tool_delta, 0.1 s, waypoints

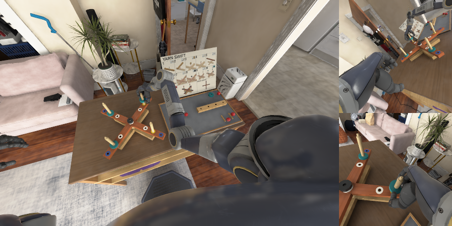R -170 552 466, -26 92 -29, -75 0 66, 21, tips 16 22 106, 17 71 108, 6 44 67, -10 41 59, -21 41 53. L -557 426 107, 21 91 35, -48 41 -78, 56, tips 15 -11 125, 21 -82 126, 4 -82 125, -13 -83 122, -27 -84 109. Base. Head -19 56. Camera 670, 0 83 56, 100 0 0

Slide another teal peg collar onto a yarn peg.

R487501531502500501498t500502499i500499500m500500500r500500500l500500500 L500500500499500500501t500500500i500500500r500500500l500500500 B500500500 E505496
